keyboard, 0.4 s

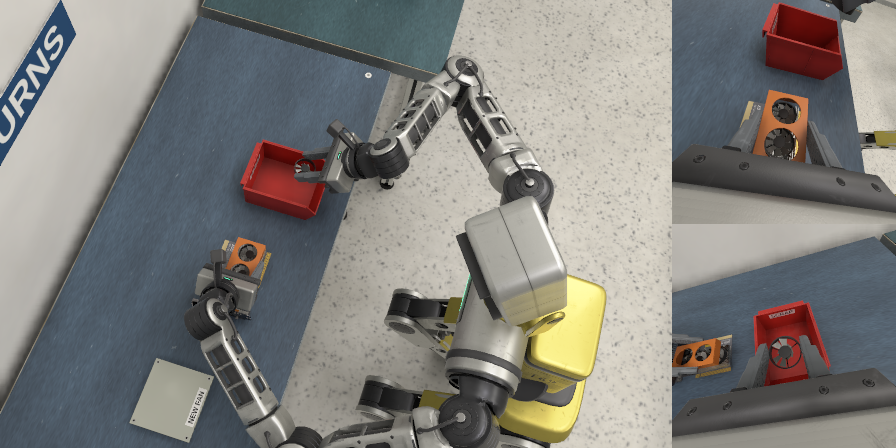R 13 1247 663, -73 64 24, 31 0 95, 43. L -108 1322 479, 23 64 74, 96 -1 -29, 58. Base. Camera 1377, 5 92 39, 100 -6 0

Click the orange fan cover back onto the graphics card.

R> x17 L> d2 f4 w5 q1 x19
